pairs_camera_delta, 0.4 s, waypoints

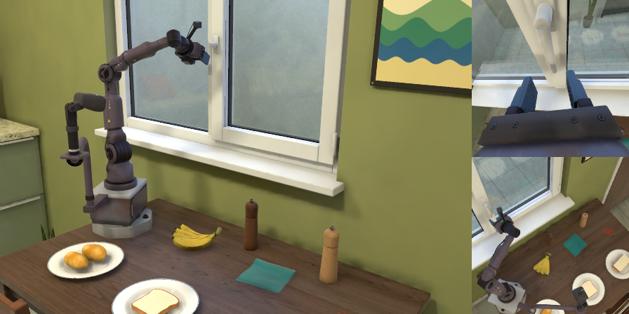R -140 -382 1773, 44 20 88, 87 15 -47, 51. Camera 802, 2 -96 -28

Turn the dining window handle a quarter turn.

position x=+26 y=+13 z=+46 rotation rx=+0.0 ry=-0.1 rz=+0.0 grip=-14
